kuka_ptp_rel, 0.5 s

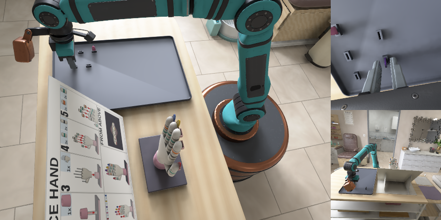R joints 14 20 82 0 78 -12, 830 -189 34, 0 0 -100, 4 100 0, 18. Camera 723 382 692, -23 -42 -88, -96 26 12

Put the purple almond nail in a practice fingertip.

PTP_REL {A1 0.02, A2 -0.02, A3 -0.13, A4 0.04, A5 0.26, A6 -0.02}
GRIP(0.2)
